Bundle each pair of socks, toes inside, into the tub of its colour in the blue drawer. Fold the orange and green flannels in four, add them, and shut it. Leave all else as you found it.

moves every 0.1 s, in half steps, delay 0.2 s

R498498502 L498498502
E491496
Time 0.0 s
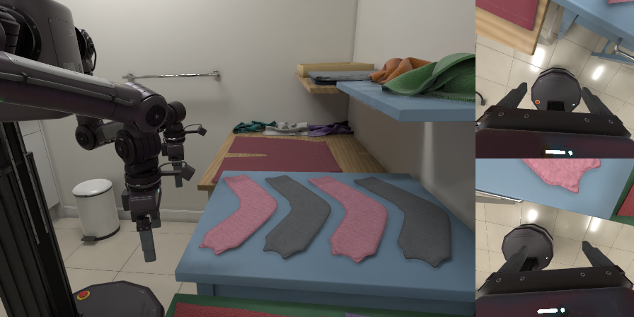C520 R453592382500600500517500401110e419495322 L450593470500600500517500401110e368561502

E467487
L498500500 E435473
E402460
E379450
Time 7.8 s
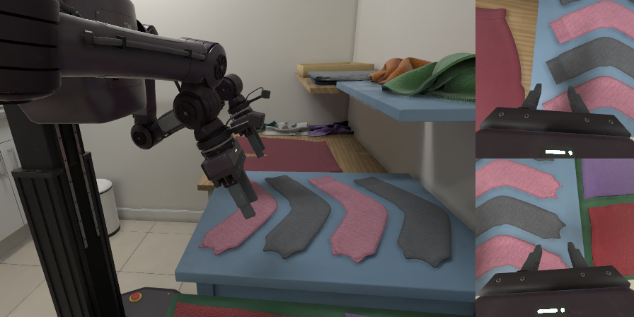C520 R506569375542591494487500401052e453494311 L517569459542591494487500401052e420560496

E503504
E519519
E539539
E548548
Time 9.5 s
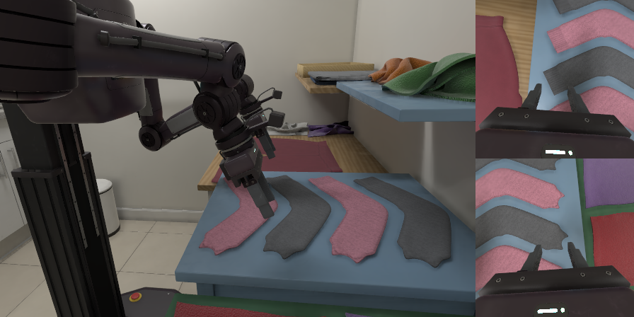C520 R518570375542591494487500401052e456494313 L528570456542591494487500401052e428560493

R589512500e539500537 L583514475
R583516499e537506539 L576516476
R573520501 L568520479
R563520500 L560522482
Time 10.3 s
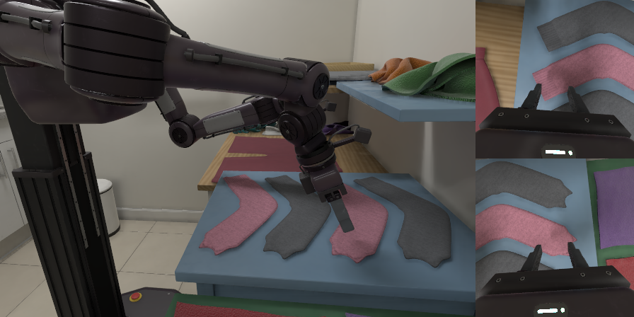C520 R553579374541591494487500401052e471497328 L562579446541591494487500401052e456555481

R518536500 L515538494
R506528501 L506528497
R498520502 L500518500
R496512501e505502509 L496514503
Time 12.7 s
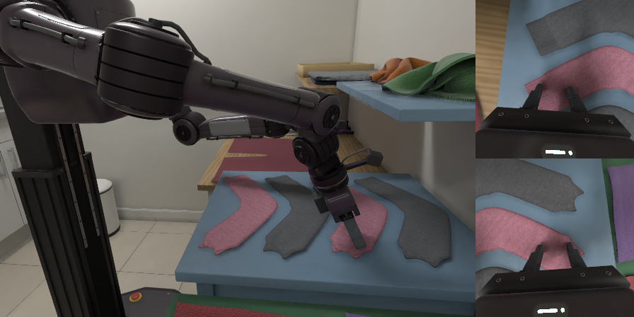C520 R560590377543590494486500401047e475503336 L567590441542590494487500401047e461552479

R497504508 L497504492500500500500
R497504506 L495504495
R497504504500500500497
hold
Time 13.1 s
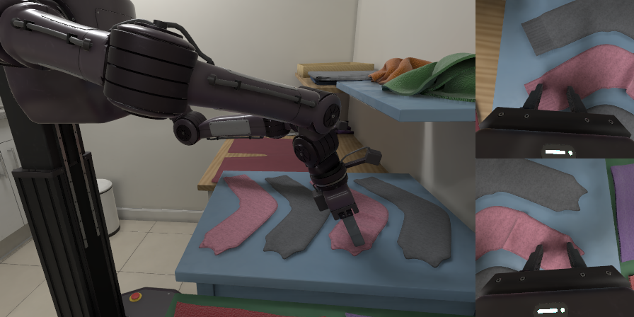C520 R560590379542591494486500401044e476503338 L567590439542590494486500401048e461552479

R496504501500500500497 L498504500500500500508
hold
R496504501500500502497 L496504503500500502497
hold
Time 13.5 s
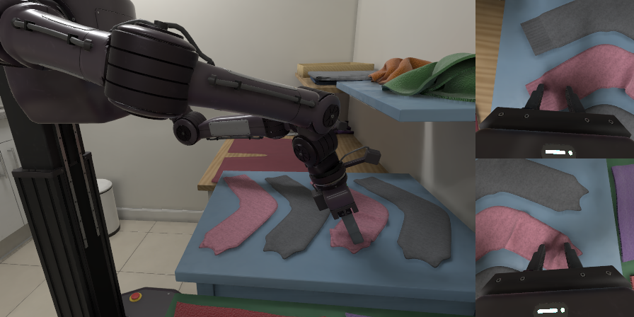C520 R560590380543590494486500401038e476503338 L567590439543590494486500401044e461552479

R498504500500500500497 L498504500
L498504500500500500497
R496504501498500502497
L498504502500500500497
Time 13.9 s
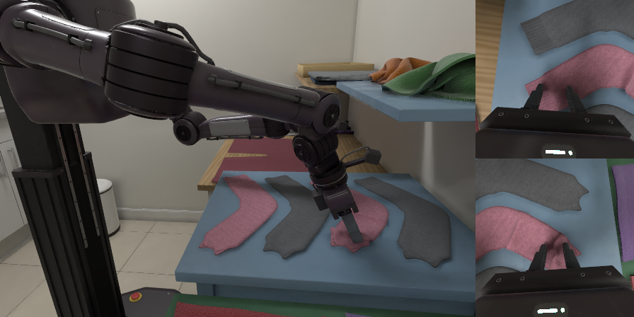C520 R560590379542590494486500401032e476503338 L567590439542591494486500401046e461552479

R496504501500500500497
hold
R496504501500500500497
hold
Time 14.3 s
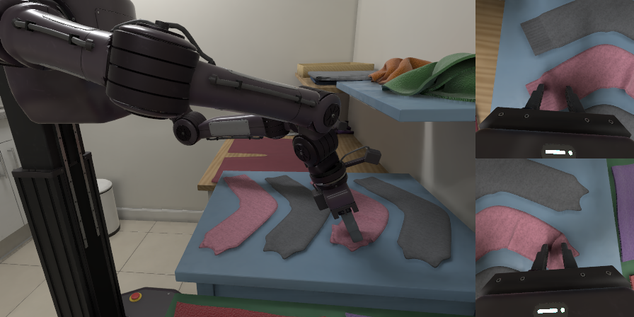C520 R560590380542590494486500401027e476503338 L567590439542590494486500401043e461552479

R496504501500500502497 L496504503500500502497
hold
R498504500500500500497 L498504500500500500497
hold
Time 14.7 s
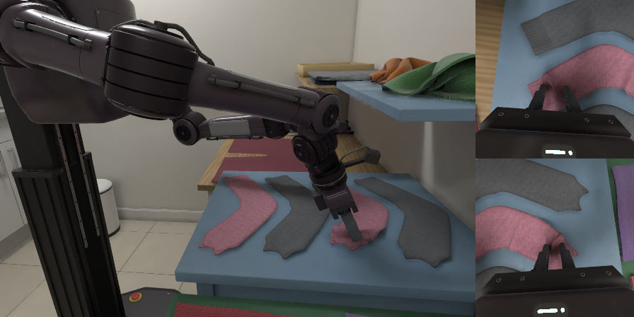C520 R560590380542590494486500401021e476503338 L567590439542590494486500401035e461552479

R496504501500500502497 L496504503500500502497
hold
R496504501498500500497 L498504500500500500497
hold
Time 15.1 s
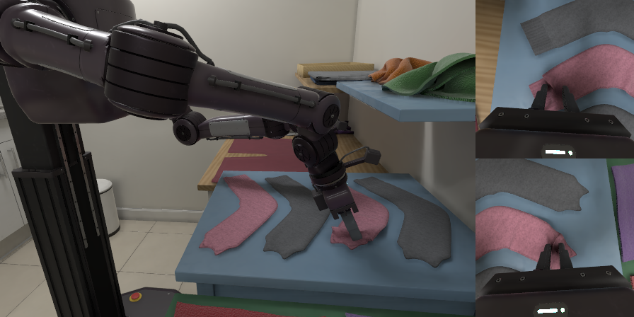C520 R560590380542591494486500401015e476503338 L567590439542590494486500401029e461552479

R496504501500500500497 L498504502500500500497
hold
R496504499500500502497 L496504501500500502497
L496504501500500502494
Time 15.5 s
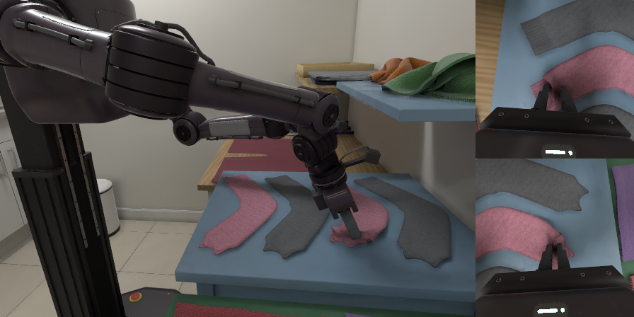C520 R560590380543590494486500401009e476503338 L567590439543590494486500401023e461552479

R498504500500500500497 L498504502500500500494
L498504502500500500494
R496502501 L498504500500500502495
R496502501500500502504 L498502500500500502496
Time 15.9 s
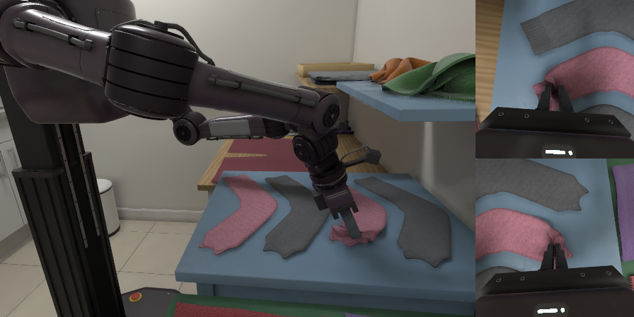C520 R560590380542590494486500401004e476503338 L567590439542590494486500401015e461552479

L496502501
L496502501502500500497
hold
hold
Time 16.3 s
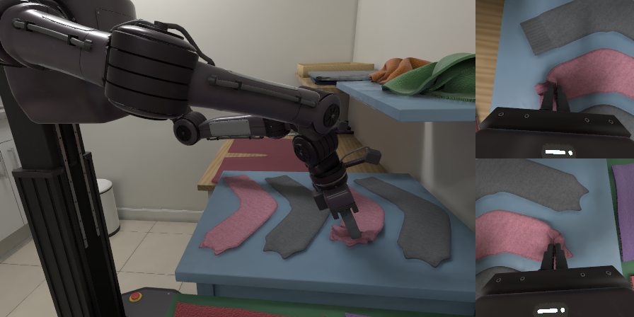C520 R560590380542591494486500401004e476503338 L567590439542591494486499401006e461552478

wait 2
R496494501 L498494500500500500504
R496484501 L496484501
R496466503 L496466501
R494452503 L494452501
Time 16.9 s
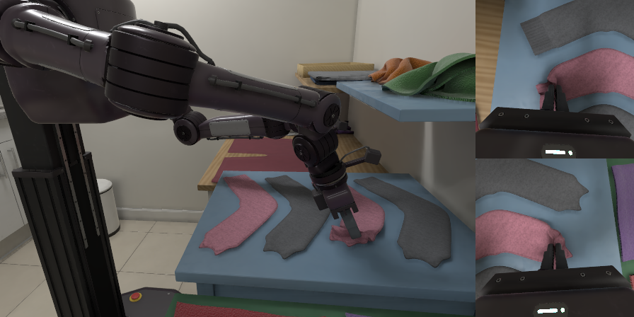C520 R560589379542591494486500401004e476503338 L567589439542591495487500401003e461552479

R490444503e503472496 L490444499
R487442506 L486442500
R481436507 L480438503
R471434506 L471436506
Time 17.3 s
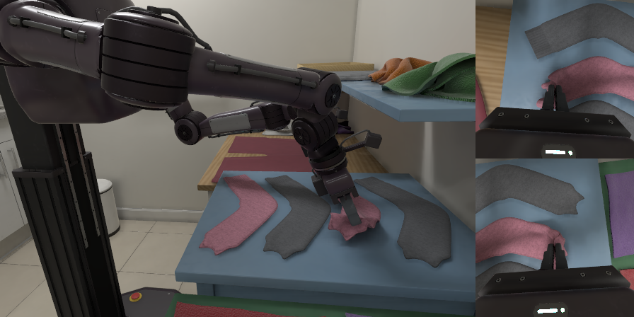C520 R559580380542591494486500401004e475499335 L566580438542590494486500401003e462552479

R458440505 L461440507
R450450506 L450450506
R444470507 L444470507
R442488508e487492481 L443488510
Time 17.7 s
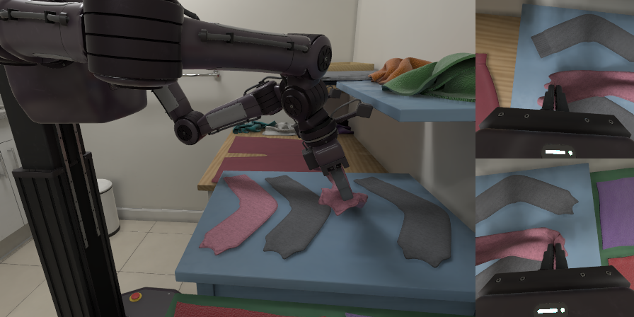C520 R553567381542591495486500401004e474493331 L560567439542590494486500401003e461552480

R435498511 L435498511
R425498512e485490480 L425500512
R415500513e488470483 L415502513e443520524
R409502514e490462485 L409502514e437516528
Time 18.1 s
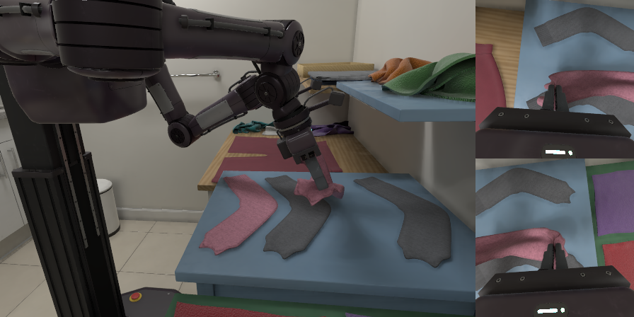C520 R540563383542591494486500401004e470492326 L547563441542590494487500401003e454556484

R403504515e493462491 L405504514e439512540
R405504514e495466495 L407506514e442506548
R427504512e497494496 L427504512e455500540
R453504508e495552495 L453502508e471498526
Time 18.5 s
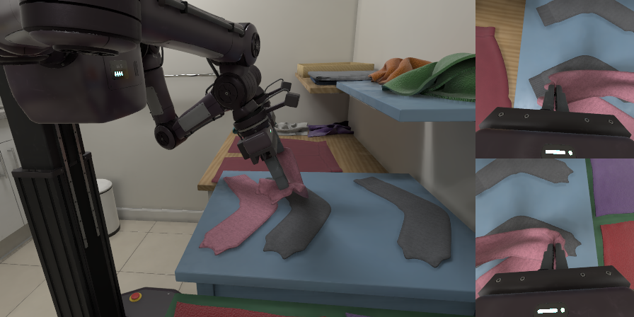C520 R520563386542590494486500401004e467484322 L527563444543590494486500401003e440559493

R478502503e493560495 L478502503e487500510
R494502497 L494502499e498502500
Le502500498
hold
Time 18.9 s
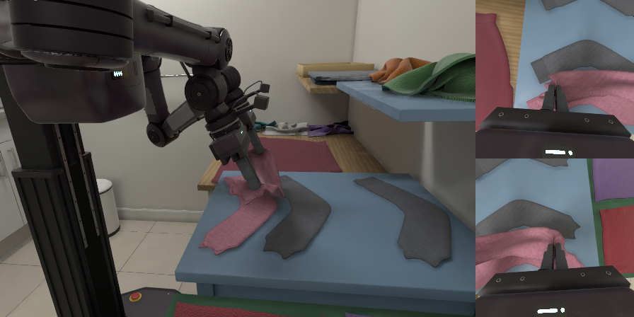C520 R509564387542591494486500401004e466490321 L516564445542590494486500401003e433559500

hold
R498498502
hold
R498498502
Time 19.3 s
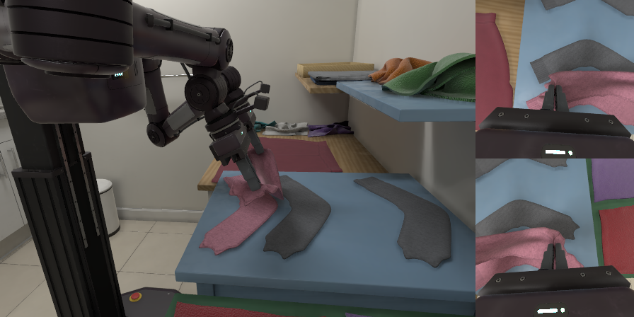C520 R509564387542591494486500401004e465490321 L516564445542591494486500401003e433559500

R498498502
hold
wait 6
R494508501 L492510503
R488520502e496524501 L488520504
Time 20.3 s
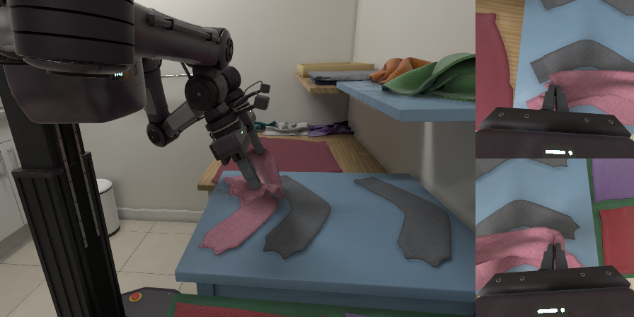C520 R509564387542591494486500401004e466490321 L516564445542591494486500401003e433559500

R480534503e496528501 L480534505
R472546504e498518502 L474548505
R470548504 L472548506
R472542504 L472542506
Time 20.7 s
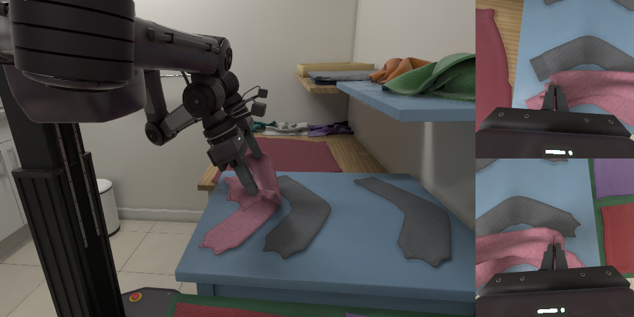C520 R507569387542591494486500401004e465494321 L514569446542591494486500401003e430558503

R472538504e496518503 L472538506
R474532503e498512502 L472534506
R476528503 L476530505
R480526501 L480526503
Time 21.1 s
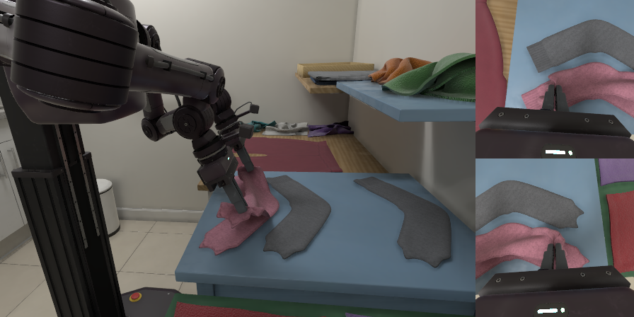C520 R501578388542591494486500401004e464498321 L508579447542591495487500401003e424556512

R482524502 L482522502
R484522502 L484520502
R488516502 L486518502
R490514501e492516499 L490516503
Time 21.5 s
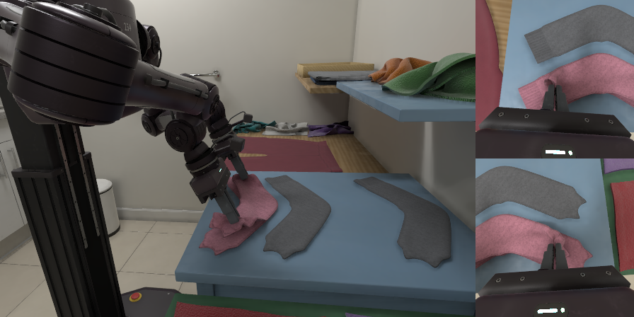C520 R497585388542591494486500401004e464501321 L504585448542591495487500401003e423553518

R492510501 L494510501
L496506501
R498500500
hold
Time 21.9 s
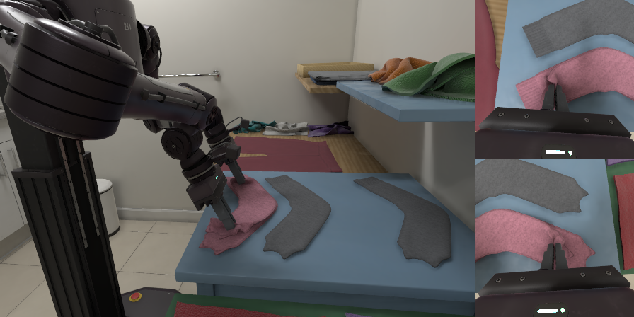C520 R495588389542591494486500401004e462504321 L502588448542591494486500401003e423551521

L498500500
hold
hold
hold
R498500500
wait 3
R497498496500500500540 L498500502500500500540
R497498492500500500540 L499500506500500500540
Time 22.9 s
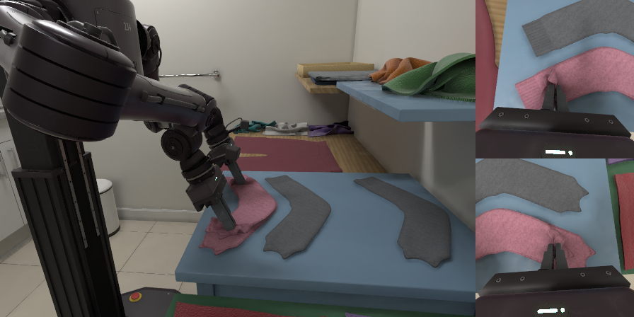C520 R495589389542591494486500401004e462504321 L502589448542591494486500401003e423551522

R496500488500500500540 L500500512500500500540
R494500485498500500540 L498500518500502500540
R494500483500500500539 L499500520500500500540
R496500482500500498500 L501500520500500500536
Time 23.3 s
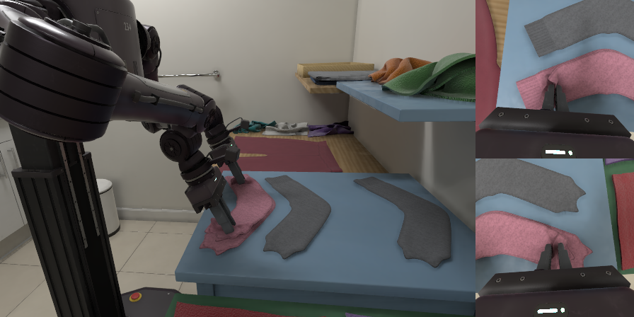C520 R495589386542591494486500401020e460504319 L502589450542591494486500401009e421551521

R496500486 L500500516
R497500492500500500500 L499500510
R497500496
hold
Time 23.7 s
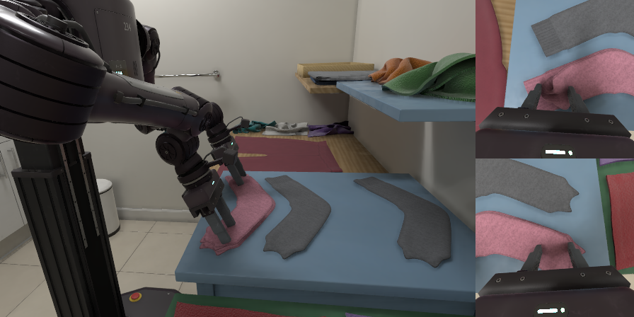C520 R494589383542591494486500401052e457503316 L502589454542591494486500401052e414551519

hold
R498490500 L498492500
R498480500 L498480500
R502466498 L502466502
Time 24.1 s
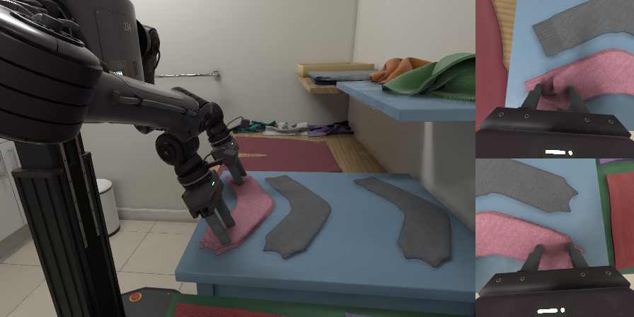C520 R494589383542591494486500401052e456503315 L502589454542591494486500401052e414551519

R505454495 L506456503
R513448492499500496500 L517448504499500496500
R524448487499500492500 L529448506499500492500
R538452479499500490500 L546452512499500490500
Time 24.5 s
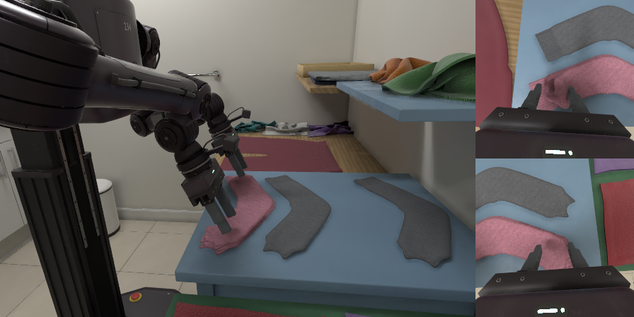C520 R495580382542590494486500401052e457500315 L503581454542590494486500401052e413553515

R545456474497500490500e488472485 L556456513499500490500
R539466477 L548466510499500492500
R526480484499500496500 L534478510
R511490492 L515490506
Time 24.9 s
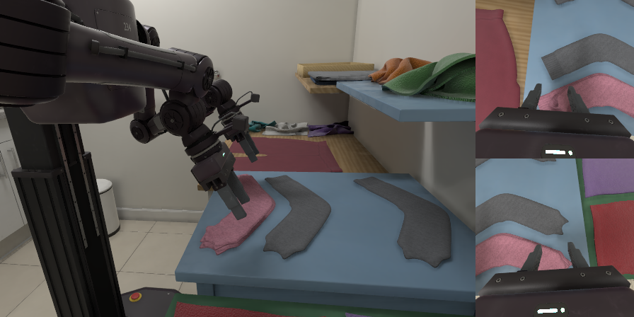C520 R503570377548587493486500401052e454494312 L514571456548587493486500401052e416557506

hold
L498498502500500498500
R498498502
L498500500
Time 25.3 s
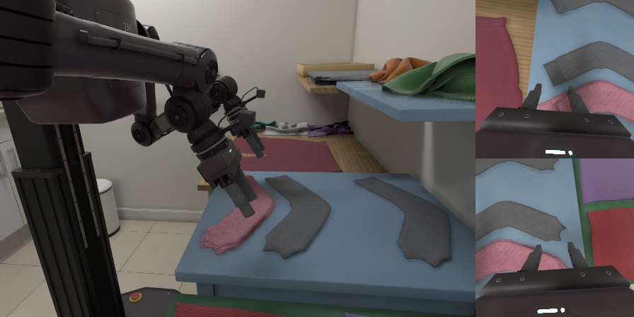C520 R506569375549587493486500401052e452493311 L517569457549587493486500401052e418558502

hold
L496500501500498500494
L492502501500496502500
L484506502501492504500
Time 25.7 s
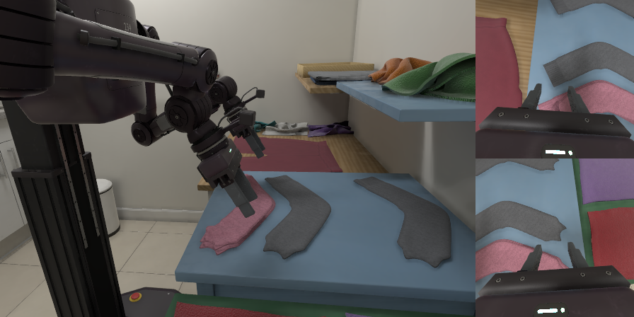C520 R506569375549587493486500401052e452493311 L517569457549587493486500401052e418558503

L472514502499484508500
L462522503498478512500
L458524501498474516494
L460526501498472516500
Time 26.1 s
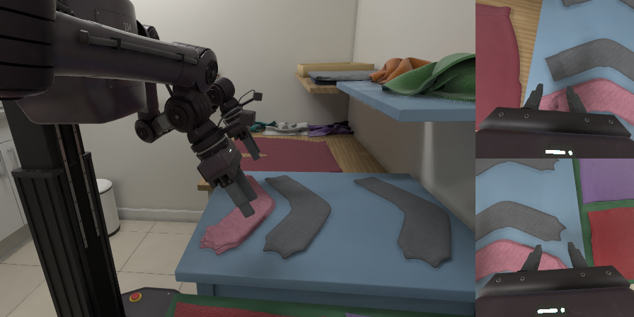C520 R506569376549587493486500401052e452493311 L513571457546589497495499400046e420557508

L466526500498472516496
L468528500498474516500
L474528501498474516500
L478528501500476516500
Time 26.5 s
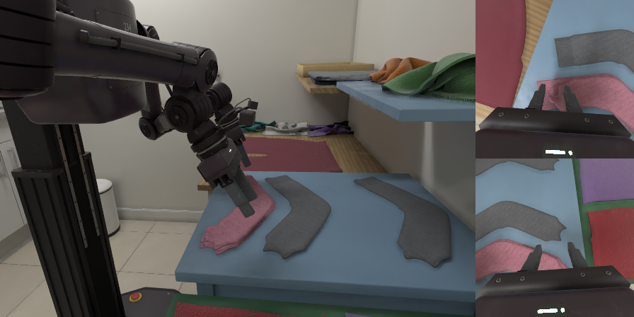C520 R506569376549587493486500401052e452493311 L505577458534594504517498401036e422556512

L486526500499484510500
L490526499
L492528501
L494526503
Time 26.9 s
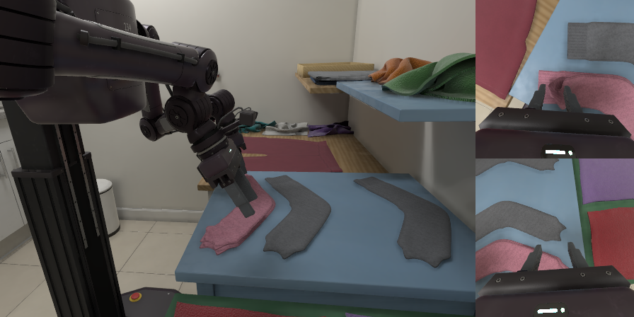C520 R506569375549587493486500401052e452493311 L501584457525597508531500405036e423556511

L496518501
L498512500
hold
hold
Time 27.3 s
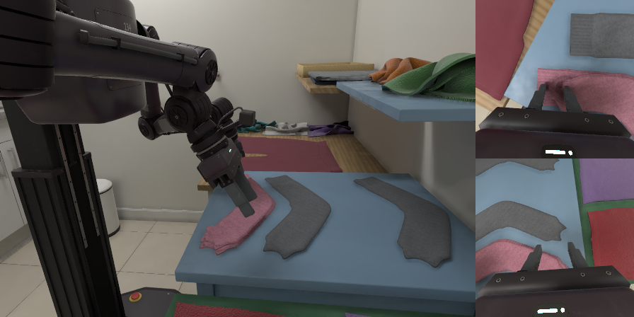C520 R506569376549587493486500401052e452493311 L500589457525597508531500405036e421556512

hold
L498500500500500500496
hold
L498500500500500500496
L498500502500500500496
L498500502500500500496
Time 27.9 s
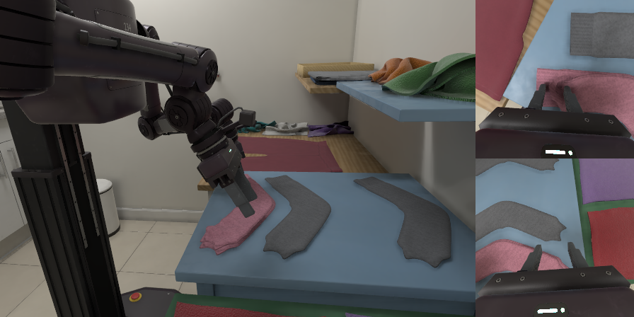C520 R506569376549587493486500401052e452493311 L500589457525597508531500405034e421556512

L498500502500500500496
L498500502500500500496
L498500500500500500496
L500500500502500500496
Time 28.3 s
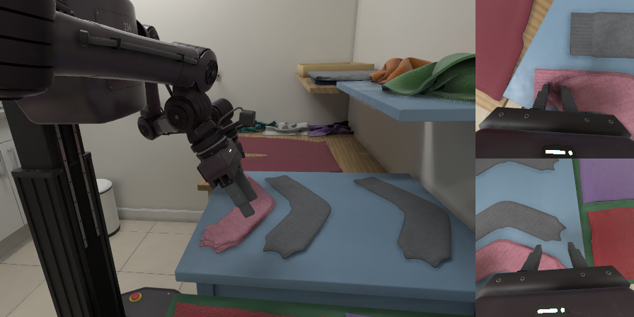C520 R506569375549587493486500401052e452493311 L500589457525597508531500405026e421556512

L500500502502500500496
L498500502500500500496
L496500501500500500496
L498500500500500500496
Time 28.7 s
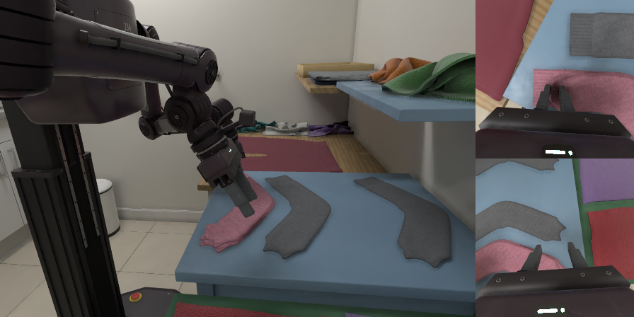C520 R506569375549587493486500401052e452493311 L501589457525597508531500405018e422555513

L498500502500500500496
L498500502500500500496
L498500502500500500497
hold
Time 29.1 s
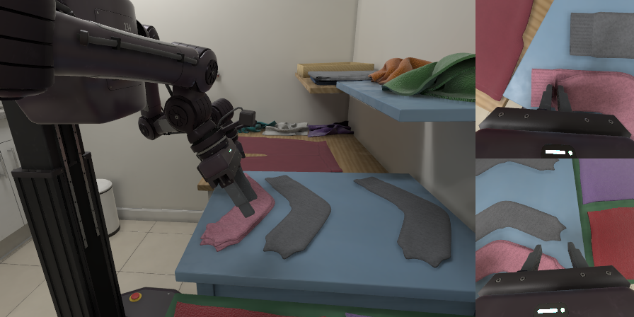C520 R506569375549587493486500401052e452493311 L500589457525597508531500405010e421555512

L498500500500500500497
hold
hold
hold
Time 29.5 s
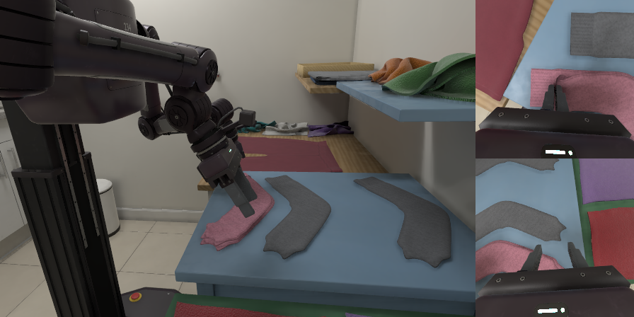C520 R506569375549587493486500401052e452493311 L500589457524597508531500405003e421556512

hold
L498500502500500500505
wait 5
L500494500
L500486498
L500476498
L499466496
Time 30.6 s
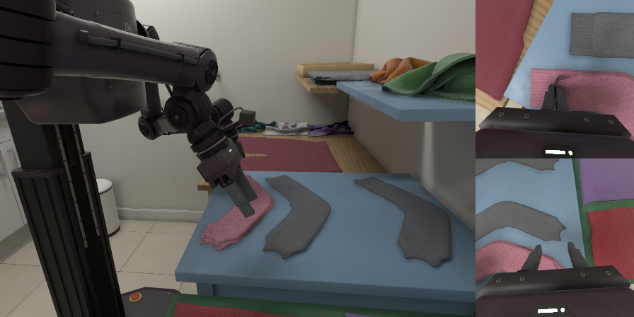C520 R506569375549587493486500401052e452493311 L500589457524597508531500405003e422556512

L499462496
L501462496
L499472496
L500482498
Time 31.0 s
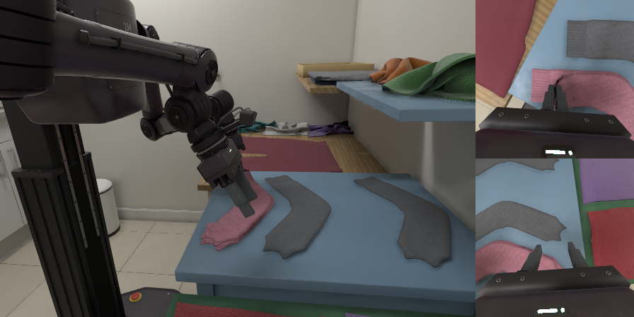C520 R506569376549587493486500401052e452493311 L501582457525597508531500405003e424556511

L498490500
hold
hold
hold
